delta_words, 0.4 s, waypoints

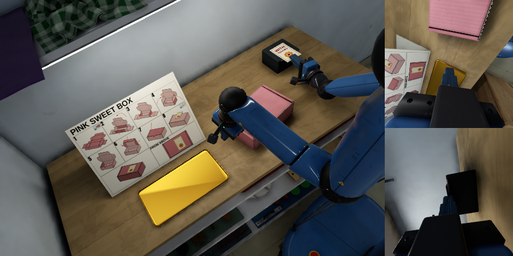R 273 850 969, -36 2 93, 1 100 -2, 0. L -40 781 557, -17 97 20, 64 26 -72, 0. Base. Camera 927, -15 78 61, 98 19 0

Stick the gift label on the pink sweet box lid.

R right 13 up 78 near 33 tipaway 0 close 1 L open 1 B500500500
